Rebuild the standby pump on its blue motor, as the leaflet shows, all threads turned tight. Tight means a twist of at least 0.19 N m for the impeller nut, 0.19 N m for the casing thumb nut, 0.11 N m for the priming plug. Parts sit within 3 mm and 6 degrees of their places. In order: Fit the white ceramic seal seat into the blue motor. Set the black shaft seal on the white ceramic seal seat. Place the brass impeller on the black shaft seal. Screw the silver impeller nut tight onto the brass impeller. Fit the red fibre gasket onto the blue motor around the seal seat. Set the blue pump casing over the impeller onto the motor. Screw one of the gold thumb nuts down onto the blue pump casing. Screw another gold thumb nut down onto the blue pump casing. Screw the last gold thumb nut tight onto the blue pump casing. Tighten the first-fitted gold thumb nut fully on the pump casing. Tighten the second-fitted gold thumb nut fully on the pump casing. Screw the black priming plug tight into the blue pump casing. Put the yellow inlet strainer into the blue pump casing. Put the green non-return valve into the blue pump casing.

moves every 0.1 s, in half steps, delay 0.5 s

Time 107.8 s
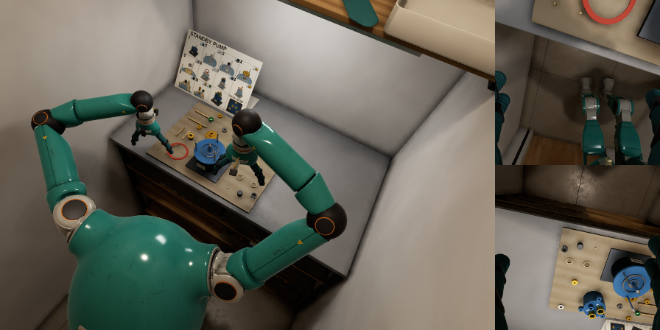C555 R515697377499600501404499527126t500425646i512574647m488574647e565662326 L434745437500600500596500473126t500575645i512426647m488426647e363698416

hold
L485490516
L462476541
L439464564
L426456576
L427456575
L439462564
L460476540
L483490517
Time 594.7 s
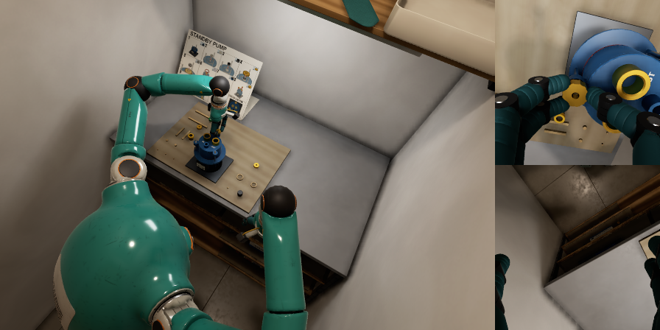C555 R532697323500600501451499587126t500425646i512574647m488574647e532662253 L497741458500600500444500417014t500516645i512485646m488486646e423697463

hold
hold
Lt500494498i500505498m500503499
Lt500501500i500501500m500501500
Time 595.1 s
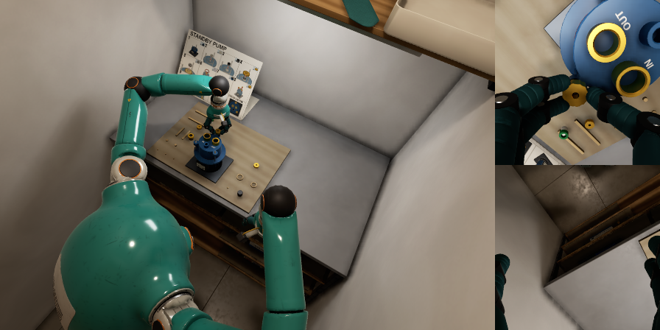C555 R532697323500600501451499587126t500425646i512574647m488574647e532662253 L496741459500600500401500485014t500516645i512485646m488486646e423698463

Lt500501500i500498500m500498500
Lt500502500i500497500m500497500
Lt500503500i500496500m500495500
Li500496500
Lt500503500
Lm500498500
L500500500500474500500i500499500
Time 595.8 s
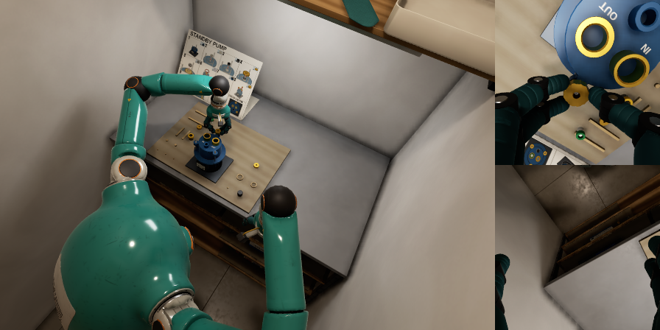C555 R532697323500600501451499587126t500425646i512574647m488574647e532662252 L497741459500600500401500490018t500519646i512483646m488484646e423698463

L500498500500426500500
L501498498500392500500m500499501
L501498498500382500500
L501500498500380500500i500499501e501494498
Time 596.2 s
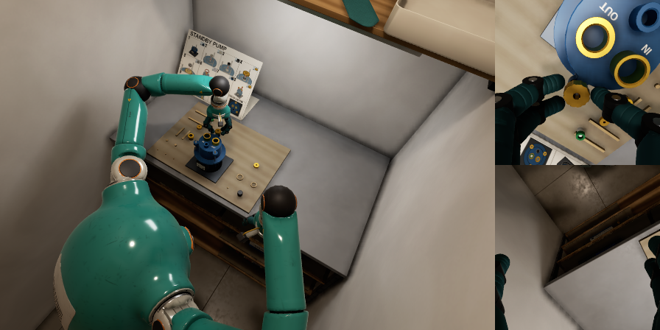C555 R532697323500600501451499587126t500425646i512574647m488574647e532662253 L497742459500600500401500490025t500522646i512480646m488480646e423698463

L501500498500380500500i500499500
L501500498500378500500
L503500500498378499500
L503500500500380500500e498494499
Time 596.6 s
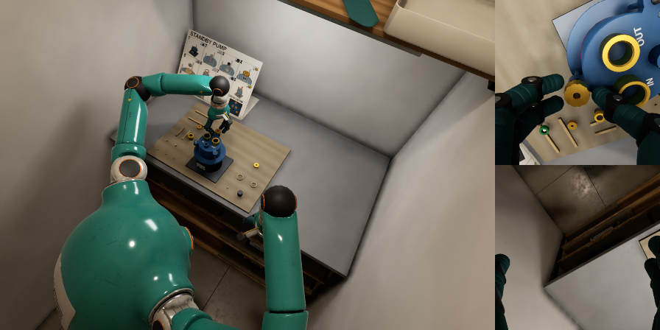C555 R532697323500600501451499587126t500425646i512574647m488574647e532662253 L497741458500600500430500429026t500522646i512479646m488479647e423698463

L502500501500380500500
L502500501500380500500
L502502501500378500500
L502500501500380500500
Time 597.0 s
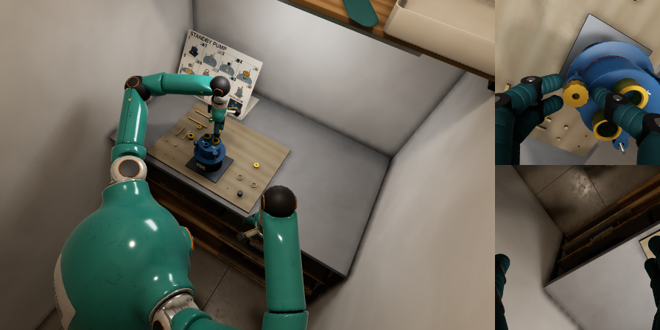C555 R532697323500600501451499587126t500425646i512574647m488574647e532662253 L497741458500600500511500401027t500522646i512479646m488479647e423697463

L500500503500380500500e500490497
L500500503500380500500
L500498503500378500500
L499500502500378500500
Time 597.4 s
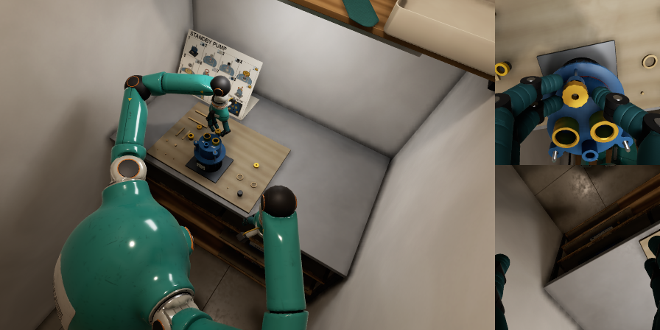C555 R532697323500600501451499587126t500425646i512574647m488574647e532662253 L497741458500600500584500446027t500522646i512479646m488479647e424696462

L499500502500380500500
L499500502500380500500
L499500502500380500500
L497502500500378500500e497492497
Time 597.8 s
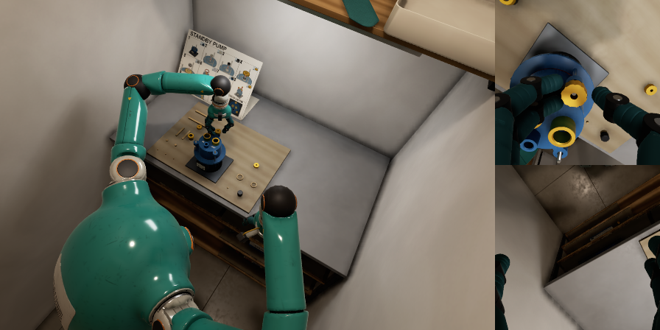C555 R532697323500600501451499587126t500425646i512574647m488574647e532662253 L498741459500600500595500532027t500522646i512479646m488479647e423695462

L497502500500380500500
L497498500500380500500
L497500500500380500500
L498500499498380499500
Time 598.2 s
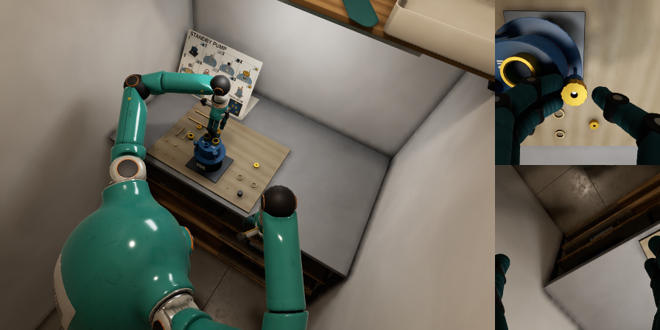C555 R532697323500600501451499587126t500425646i512574647m488574647e532662253 L497741459500600500535500594027t500522646i512479646m488479647e423695462

L500500497498380499500
L498502499500406500500t500495500i500504500m500506500e497492497
L500502500500452500500
Lt500495500i500504500m500506500
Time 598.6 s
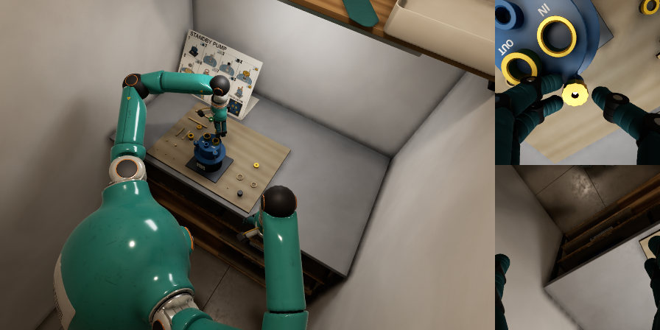C555 R532697323500600501451499587126t500425646i512574647m488574647e532662253 L497741459500600501449499586027t500522646i512479646m488479647e422694462

L500500500t500495500i500504500m500506500
Lt500499500i500505500m500506500
Lt500498499i500501500m500502499
Lt500493497i500504498m500505497
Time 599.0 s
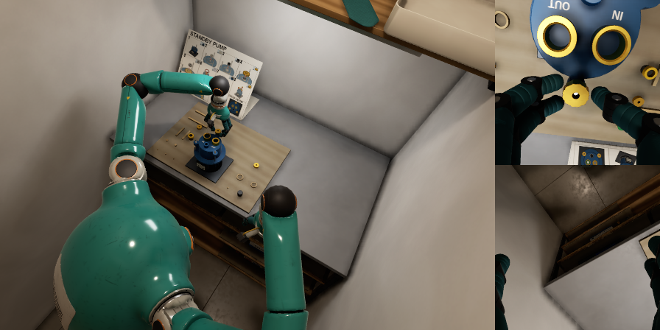C555 R532697323500600501451499587126t500425646i512574647m488574647e532662253 L497741459500600500407500537020t500519646i512481646m488482647e422693461

Lt500488495i500507497m500508496
Lt500485494i500509496m500510496
Li500509497
L500500500500528500500t500487495
L500500500500574500500
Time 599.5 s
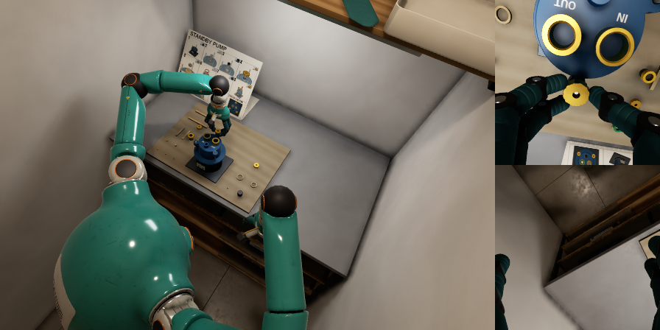C555 R532697323500600501451499587126t500425646i512574647m488574647e532662253 L497741459500600500407500537016t500517646i512483646m488486647e422693461

L502498501500608500500
L503498500502620501500
L503500500502622501500
L502500501500622500500
L502498501500620500500e500500500
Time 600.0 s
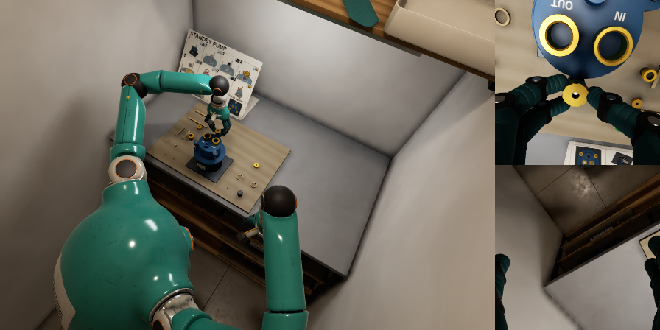C555 R532697323500600501451499587126t500425646i512574647m488574647e532662253 L497742459501600500414500551014t500516645i512483646m488486646e422694461

L503498500500620500500
L503500500500622500500
L502500501501622498500
L500498500501622498500e500500500
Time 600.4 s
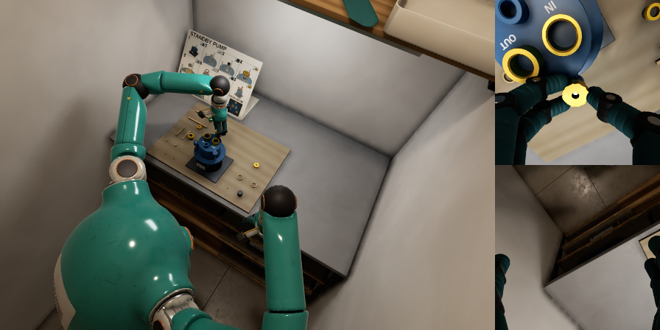C555 R532697323500600501451499587126t500425646i512574647m488574647e532662253 L497742459500600500484500599014t500516645i512483646m488486646e423695462

L501498498500622500500
L501500498500622500500
L500500500501620498500
L500498500501620498500e498496499
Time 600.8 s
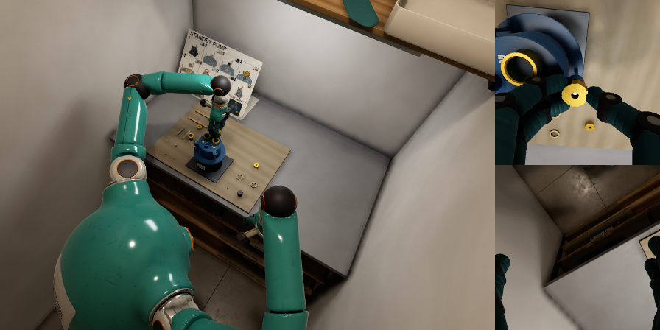C555 R532697323500600501451499587126t500425646i512574647m488574647e532662253 L497742459500600500567500574014t500515645i512483646m488486647e423696462

L500498500500622500500
L500500500500622500500
L500500500501622498500
L502498501501622498500
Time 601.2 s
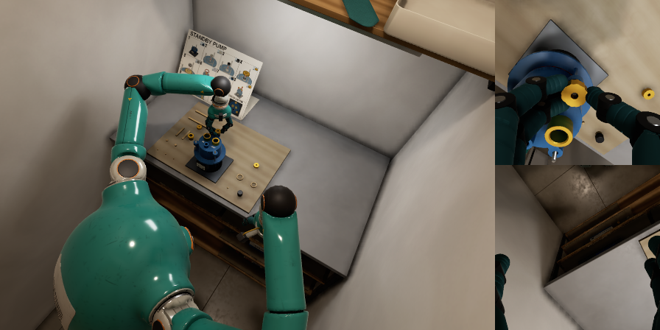C555 R532697323500600501451499587126t500425646i512574647m488574647e532662253 L497742458500600500600500494014t500515645i512483646m488486647e423696462

L500500503500622500500
L500500503500622500500e498496499
L502498501500622500500
L502498501500622500500
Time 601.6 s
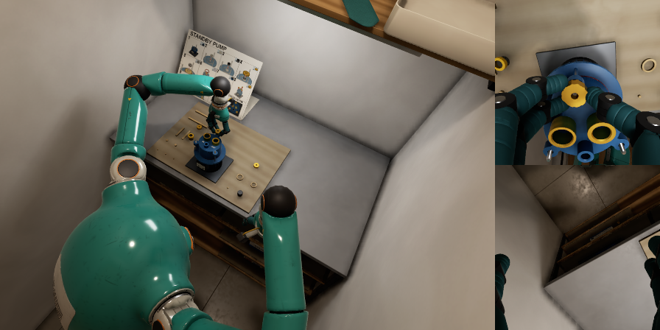C555 R532697323500600501451499587126t500425646i512574647m488574647e532662253 L497742458500600500558500419014t500515645i512483646m488486647e423696462

L502500501500622500500
L502500501500620500500
L502498501500622500500
L502498501498596499500
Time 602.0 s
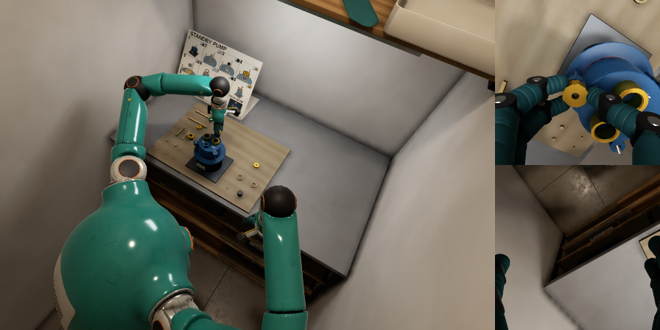C555 R532697323500600501451499587126t500425646i512574647m488574647e532662253 L497742458500600500472500404014t500516645i512484646m488486646e423697462

L502500501498548499500
hold
hold
Lt500491497i500507498m500507498
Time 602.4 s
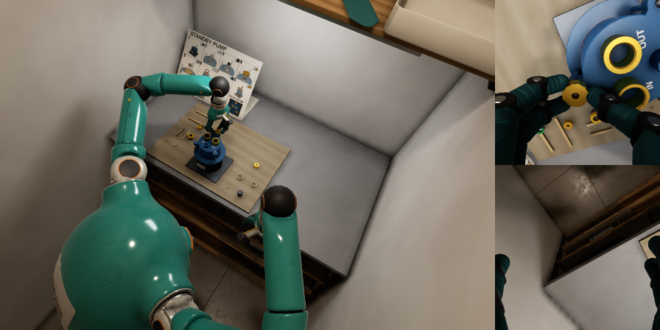C555 R532697323500600501451499587126t500425646i512574647m488574647e532662253 L496742459500600500408500461014t500516645i512484646m488486646e423698463

Lt500497499i500502499m500502499
Lt500501500i500499500m500499500
Lt500502500i500498500m500498500
Lt500503500i500497500m500496500
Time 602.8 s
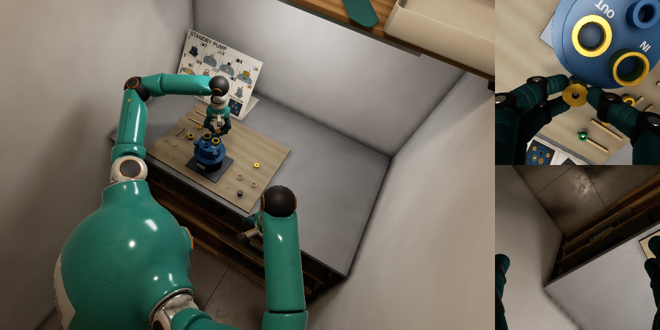C555 R532697323500600501451499587126t500425646i512574647m488574647e532662253 L496742459500600500400500493014t500516645i512484646m488486647e423698463

Lt500503500i500496500m500496500
Lt500503500m500496500
Li500499500m500496500
Li500499500
hold
L500500500500492500500
L501498498500454500500e498494499
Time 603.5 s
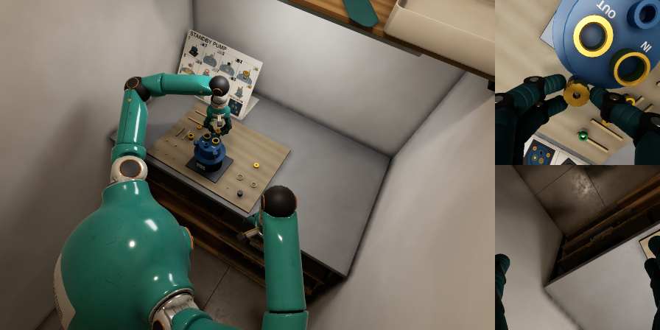C555 R532697323500600501451499587126t500425646i512574647m488574647e532662253 L497742459500600500400500493022t500521646i512480646m488482647e423698463

L500496497500412500500
L500496497500392500500
L501500498500388500500
L503500500500388500500
L501500498500386500500e501494498
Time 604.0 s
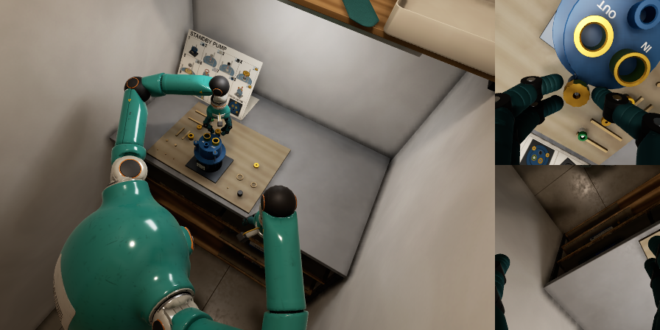C555 R532697323500600501451499587126t500425646i512574647m488574647e532662253 L497742459500600500401500486026t500522646i512479646m488479647e423698463

L501500498500388500500
L503500500500388500500
L503500500500388500500
L502500501500386500500e500490497
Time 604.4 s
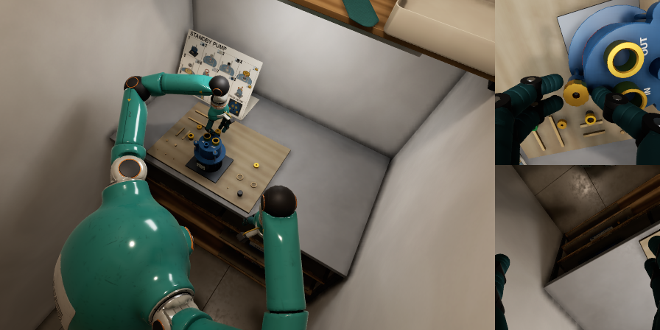C555 R532697323500600501451499587126t500425646i512574647m488574647e532662253 L497741458500600500440500420026t500522646i512479646m488479647e423698463

L502500501500386500500
L502500501498388499500
L502500501500388500500
L500500503500386500500
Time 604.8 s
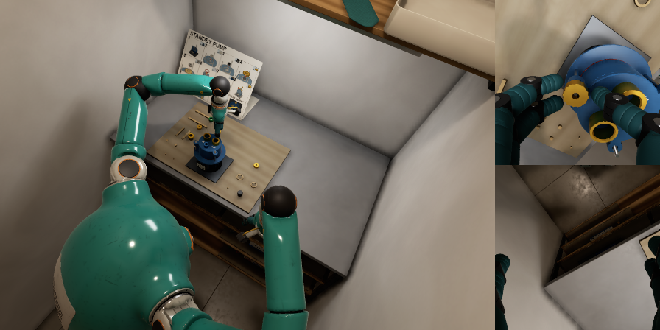C555 R532697323500600501451499587126t500425646i512574647m488574647e532662252 L497741458500600500518500402026t500522646i512479646m488479647e424697463

L500500503500388500500
L499500502500388500500
L499500502500386500500
L499500502500388500500e497492497
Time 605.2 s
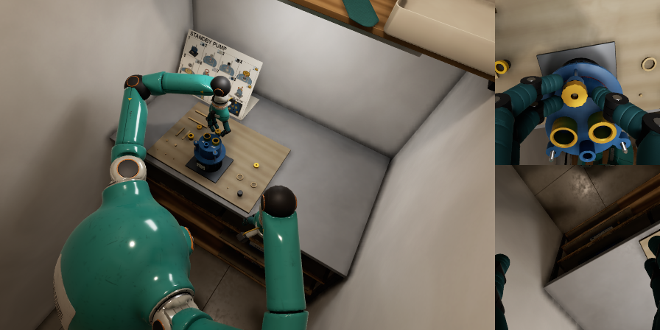C555 R532697323500600501451499587126t500425646i512574647m488574647e532662253 L498741458500600500585500448026t500522646i512479646m488479647e424696462

L499500502500388500500
L499500502500388500500
L499500502500386500500
L499500502500388500500
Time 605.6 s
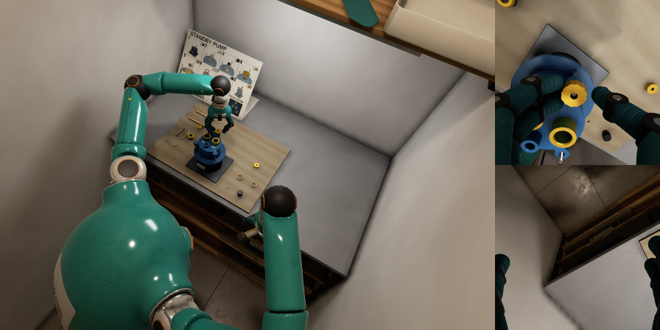C555 R532697323500600501451499587126t500425646i512574647m488574647e532662253 L498741459500600500598500518026t500522646i512479646m488479647e424696462

L497500500500388500500
L497500500498386499500e494492498
L498500499498388499500
L498500499500388500500
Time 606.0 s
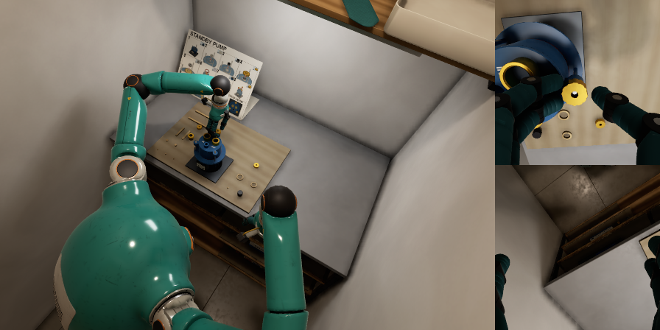C555 R532697323500600501451499587126t500425646i512574647m488574647e532663253 L497741459500600500544500590026t500522646i512479646m488479647e423695462

L498504499499388502500
L498502499500394500500t500495500i500504500m500504500
L498502499500434500500t500494500m500505500
L500500500500476500500t500494500i500504500m500505500
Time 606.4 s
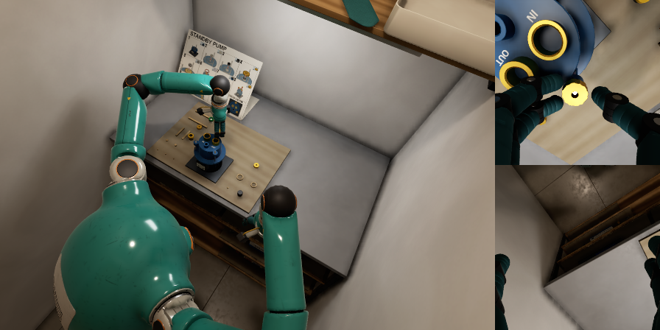C555 R532697323500600501451499587126t500425646i512574647m488574647e531662253 L497741459501600500463500593026t500522646i512479646m488479647e422694462

Lt500499499i500504500m500505500
L501500498500500500500i500505500m500501500
Lt500494498i500502499m500502499
Lt500489496i500504498m500505497
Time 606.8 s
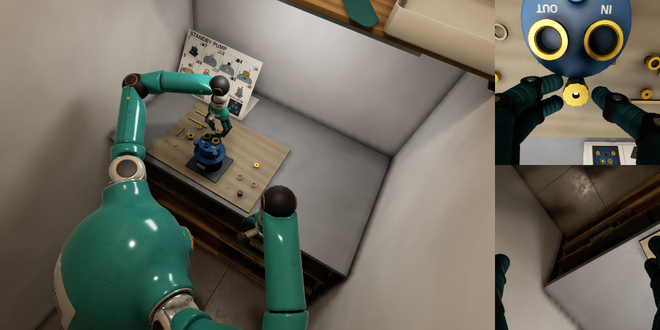C555 R532697323500600501451499587126t500425646i512574647m488574647e532662252 L497742459500600500409500541023t500520646i512480646m488480647e422694462

Lt500484495i500507497m500509497
L500500500500508500500t500485494i500508497m500509497
L503500500500550500500t500486495
L503500500500596500500i500509497m500509497e501496498
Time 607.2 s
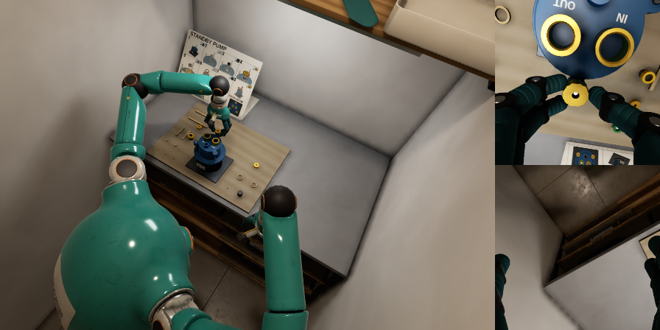C555 R532697323500600501451499587126t500425646i512574647m488574647e532662252 L497742459500600500407500537018t500519646i512484647m488484647e422694462

L503500500500616500500
L503498500500622500500
L503500500500622500500
L503500500500620500500
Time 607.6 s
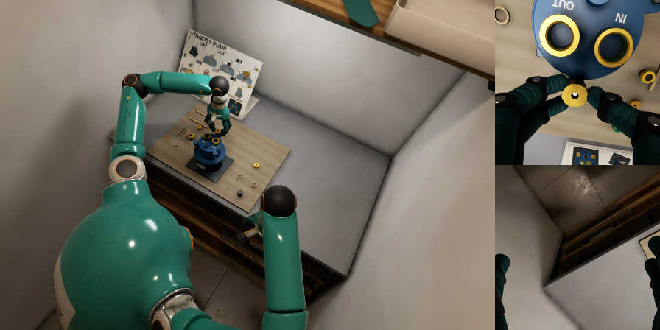C555 R532697323500600501451499587126t500425646i512574647m488574647e532662253 L496742459500600500408500539015t500516645i512483646m488484646e422694462

L503500500500622500500
L501500498500622500500
L501500498500622500500e500498500
L501500498501622498500
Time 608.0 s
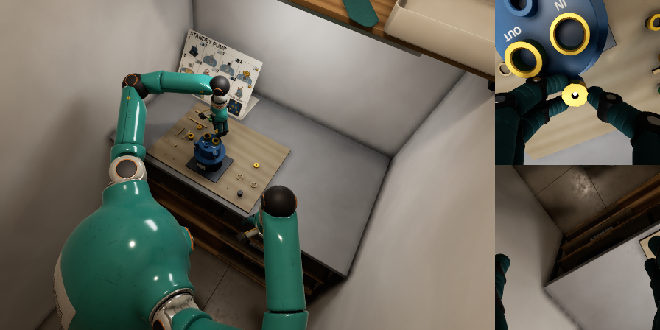C555 R532697323500600501451499587126t500425646i512574647m488574647e532663253 L497742459500600500472500596015t500516646i512483646m488484646e423694462

L500500500501622498500
L500500500500620500500
L500500500500622500500
L500500500500620500500e498496499
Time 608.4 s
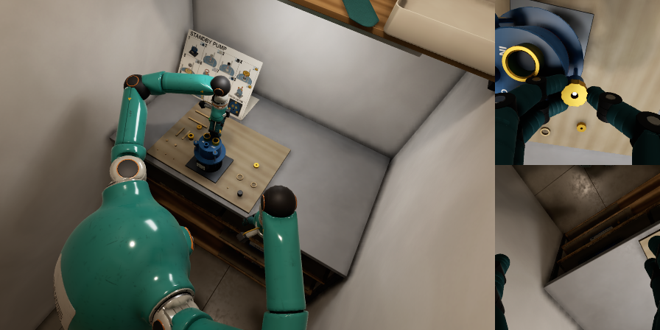C555 R532697323500600501451499587126t500425646i512574647m488574647e532662253 L497742459500600500557500582015t500516645i512483646m488484646e423695462

L500500500501620498500
L499498502501622498500
L499500502500622500500
L500500503500620500500
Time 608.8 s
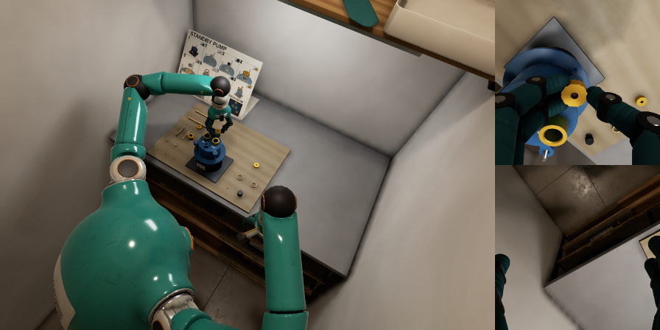C555 R532697323500600501451499587126t500425646i512574647m488574647e532662252 L498742458500600500600500506015t500516645i512483646m488484646e423696462

L500498503501622498500
L500500503501622498500
L500500503500622500500e498496499
L500500503500620500500
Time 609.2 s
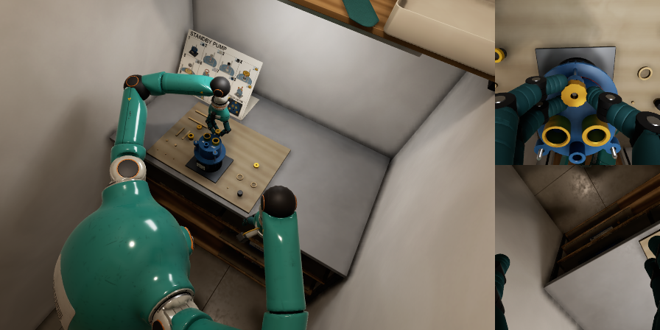C555 R532697323500600501451499587126t500425646i512574647m488574647e532662252 L497742458500600500567500426015t500516646i512483646m488484646e423696462

L500498503501620498500
L503500503501622498500
L503500503500622500500
L503498503500614500500
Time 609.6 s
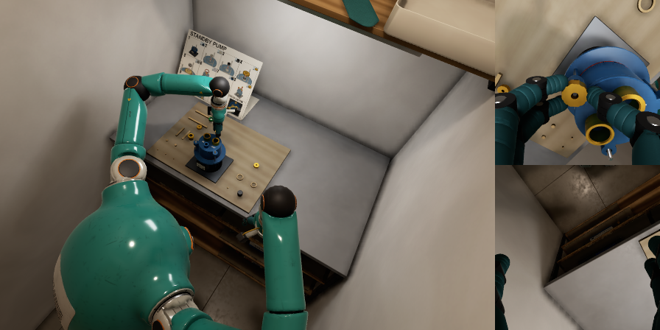C555 R532697323500600501451499587126t500425646i512574647m488574647e532662253 L497742458500600500484500401015t500516646i512483646m488484646e423697462

L504500501500572500500
L503500500500526500500
hold
hold
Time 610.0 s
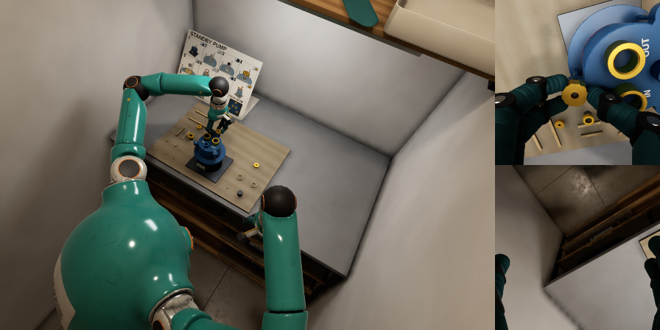C555 R532697323500600501451499587126t500425646i512574647m488574647e532662253 L496742458500600500413500451015t500516646i512483646m488484646e423698463

L503498500500500500500t500490496i500507497m500507497
Lt500497499i500502499m500502499
Lt500501500i500499500m500499500
Lt500502500i500498500m500498500
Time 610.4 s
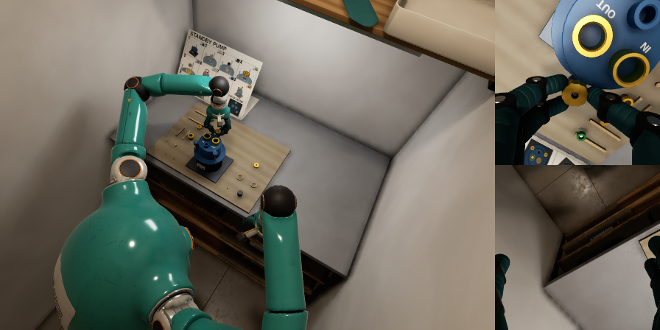C555 R532697323500600501451499587126t500425646i512574647m488574647e532662253 L496742459500600500400500492015t500516646i512483646m488484646e423698463

L501500498t500502500i500496500m500496500
Lt500503499i500495500m500495500
Li500498500m500497500
Lm500498500
L500500500500492500500t500502500
L500498500500450500500t500501500
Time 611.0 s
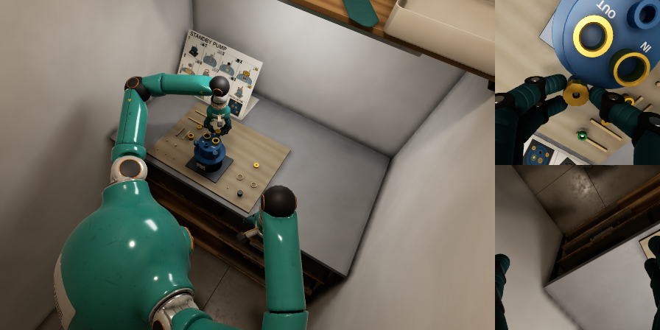C555 R532697323500600501451499587126t500425646i512574647m488574647e532662253 L497742459500600500400500492021t500520646i512481646m488482646e423698463

L501496498500406500500e497490497
L501496498500384500500
L501498498500380500500
L501500498500378500500i500499500
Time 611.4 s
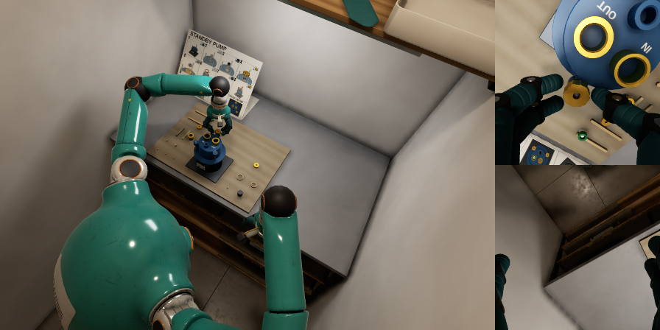C555 R532697323500600501451499587126t500425646i512574647m488574647e532662253 L497742459500600500400500490026t500522645i512479646m488479646e423698463

L501500498500378500500
L501500498500378500500
L503500500500380500500
L502500501500380500500e497490497
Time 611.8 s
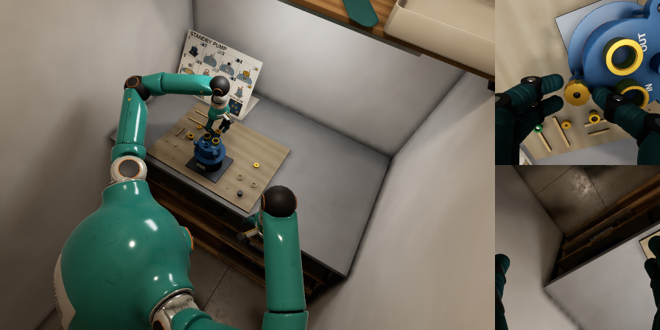C555 R532697323500600501451499587126t500425646i512574647m488574647e532662253 L497741458500600500436500423026t500523645i512479646m488479646e423697462

L502500501500378500500
L502498501501378498500
L502502501500378500500
L500500503500378500500
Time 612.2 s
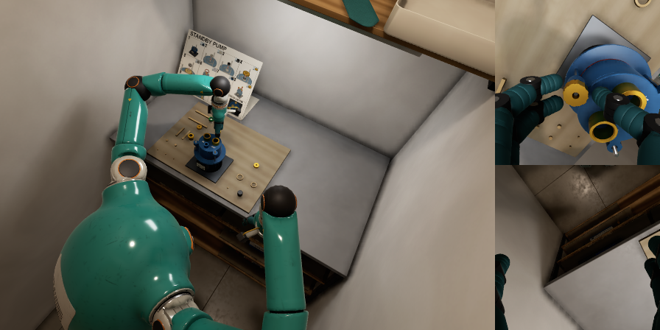C555 R532697323500600501451499587126t500425646i512574647m488574647e532662253 L497741458500600500520500402027t500523645i512478646m488479646e424697463

L500500503500380500500
L500500503500378500500
L499500502500378500500e500490497
L499500502500378500500
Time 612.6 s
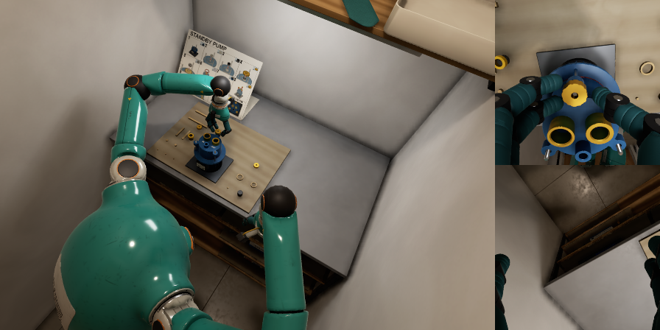C555 R532697323500600501451499587126t500425646i512574647m488574647e532662253 L498741458500600500589500455027t500523645i512478646m488479646e423696462

L499500502500378500500
L499502502500380500500
L499500502500378500500
L497500500500378500500
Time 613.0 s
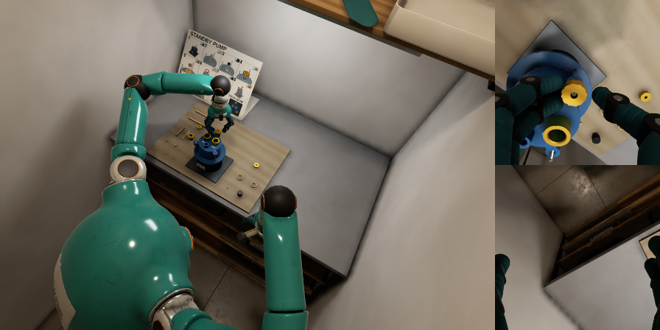C555 R532697323500600501451499587126t500425646i512574647m488574647e532662253 L497741459500600500591500541027t500523645i512478646m488479646e423695462

L497500500498380499500
L498500499498380499500e497492497
L498500499500378500500
L498502499500378500500
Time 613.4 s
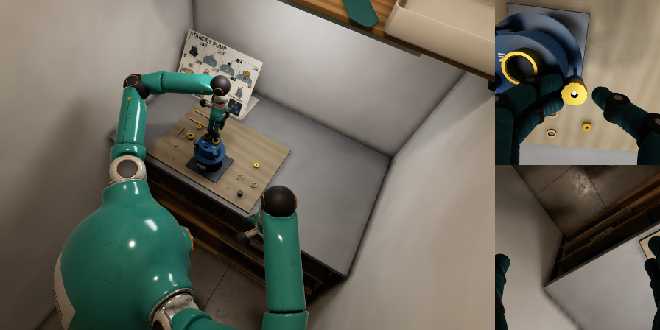C555 R532697323500600501451499587126t500425646i512574647m488574647e532662253 L497741459500600500525500597027t500523645i512478646m488479646e423695462

L498504499500386500500t500496500i500503500m500504500
L498502499500430500500t500495500i500504500
L500502500500474500500m500504500
Lt500495500i500504500m500505500
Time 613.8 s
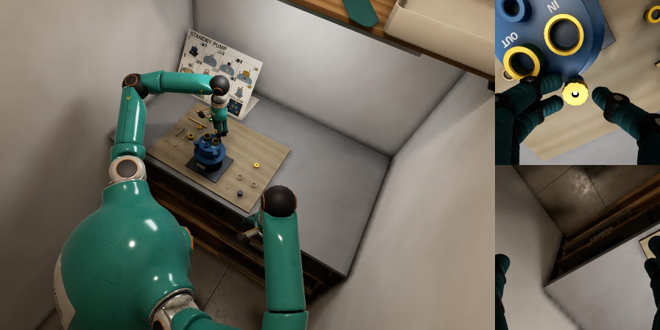C555 R532697323500600501451499587126t500425646i512574647m488574647e532662253 L497741459500600500440500580027t500523645i512478646m488479646e422694462

L500500500t500495500i500504500
Lt500501500i500504500m500505500
Lt500497499i500501500m500501500
Lt500492497i500504498m500505498
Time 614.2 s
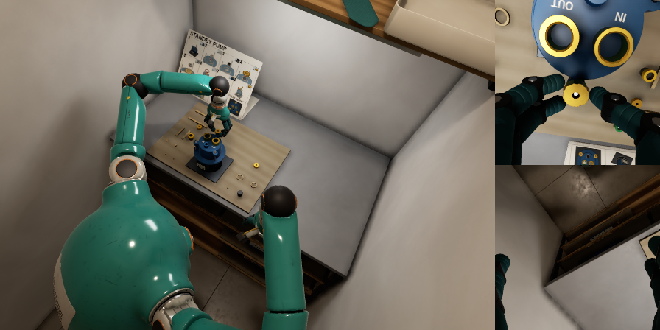C555 R532697323500600501451499587126t500425646i512574647m488574647e532662253 L497742459500600500407500537020t500519645i512481646m488482646e422694462

Lt500487495i500507497m500508497
Lt500486494i500509496m500509496
L501500498500508500500i500509497m500510496
L503500500500550500500t500487495
L502498501500594500500m500509497
L502498501500616500500e503498500
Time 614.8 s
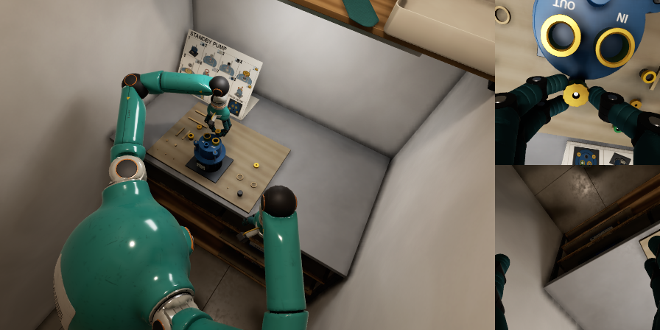C555 R532697323500600501451499587126t500425646i512574647m488574647e532662253 L496742459500600500407500537015t500516645i512484646m488485647e422694462

L503500500500622500500
L503500500500622500500
L503498500500622500500
L503498500500622500500
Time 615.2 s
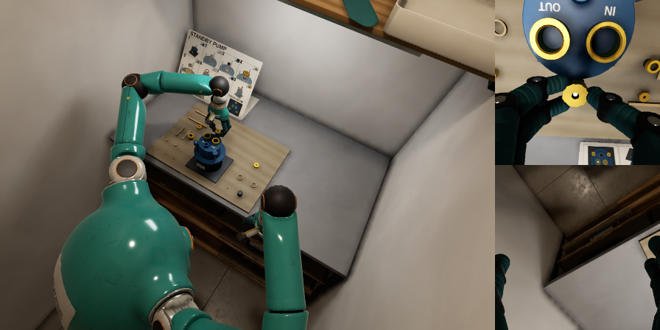C555 R532697323500600501451499587126t500425646i512574647m488574647e532662253 L497742459500600500426500567014t500516645i512484646m488486646e422694462

L503500500500620500500e503498500
L501500498501620498500
L501498498501622498500
L501500498500622500500
